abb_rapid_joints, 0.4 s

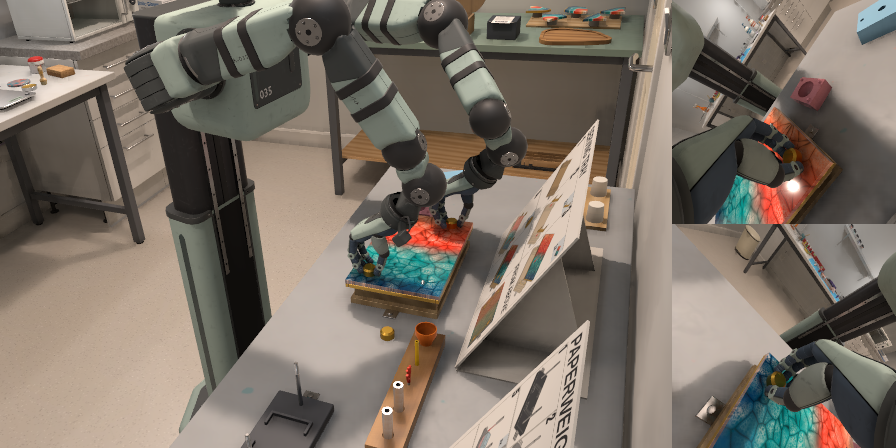R joints 114 -12 11 90 -3 -60 -166, 383 -104 69, -1 0 -100, -100 -10 1, 16, tips 13 25 104, 18 54 105, 3 53 104, -10 49 102. L joints 97 1 42 62 68 -62 148, 436 118 67, -1 -2 -100, 100 9 -1, 16, tips 13 -24 104, 17 -53 105, 3 -53 105, -10 -48 102. Torso joints 777. Base. Camera 903 -893 700, -52 70 -49, 82 56 -7
T_ROB_R: MoveAbsJ [114.4,-11.7,11.4,90.3,-2.8,-60.2,-166.4], vmax, fine, tool0;
T_ROB_R: g_MoveTo 16.1;
T_ROB_R: Set_thumb [12.8,24.8,104.2];
T_ROB_R: Set_index [17.8,53.6,104.7];
T_ROB_R: Set_middle [3.1,53.4,104.2];
T_ROB_R: Set_ring [-10.1,49.0,101.8];
T_ROB_L: MoveAbsJ [97.1,1.3,41.6,62.3,68.2,-62.0,148.1], vmax, fine, tool0;
T_ROB_L: g_MoveTo 16.2;
T_ROB_L: Set_thumb [12.9,-24.5,104.3];
T_ROB_L: Set_index [17.5,-53.5,105.1];
T_ROB_L: Set_middle [3.5,-53.1,105.0];
T_ROB_L: Set_ring [-10.3,-48.0,102.2];
Set_torso [776.6];
Set_base [0.0,0.0,0.0];

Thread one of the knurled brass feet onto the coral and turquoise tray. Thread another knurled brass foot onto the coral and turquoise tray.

T_ROB_R: MoveAbsJ [115.1,-11.7,11.8,91.0,-2.9,-60.2,-166.0], vmax, fine, tool0;
T_ROB_R: g_MoveTo 1.1;
T_ROB_R: Set_thumb [15.3,44.2,97.0];
T_ROB_R: Set_index [17.0,41.4,100.3];
T_ROB_R: Set_middle [3.5,47.6,102.2];
T_ROB_R: Set_ring [-10.1,49.8,101.9];
T_ROB_L: g_MoveTo 1.6;
T_ROB_L: Set_thumb [13.9,-43.7,97.9];
T_ROB_L: Set_index [16.8,-40.2,100.4];
T_ROB_L: Set_middle [4.0,-45.9,102.1];
T_ROB_L: Set_ring [-10.3,-48.8,102.3];
Set_base [-0.1,-0.1,0.0];
